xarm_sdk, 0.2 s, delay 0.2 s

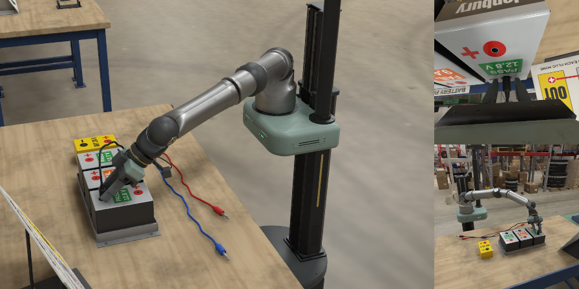R 738 460 966, 71 -6 -70, 9 100 0, 35. Base. Camera 939 1844 1824, -31 -83 -46, -94 34 0
arm.set_servo_cartesian([737.8, 459.9, 965.9, -179.9, 45.2, 175.0])
arm.set_gripper_position(274)
base.move(0.0, 0.0, 0.0)

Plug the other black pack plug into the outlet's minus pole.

arm.set_servo_cartesian([709.9, 449.9, 989.2, -180.0, 42.9, 176.4])
base.move(0.0, -0.1, 0.0)
